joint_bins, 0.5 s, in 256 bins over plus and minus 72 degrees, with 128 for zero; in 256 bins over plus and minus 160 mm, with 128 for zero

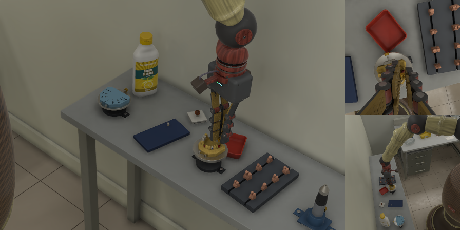R joints 54 45 35 70 0 30 -18, 407 -512 103, 0 0 -100, -58 -81 0, 7. Torso joints 271. Camera -582 -682 947, 75 22 -63, 32 -95 5

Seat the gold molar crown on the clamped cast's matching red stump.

128 130 128 127 128 127 128 10 128
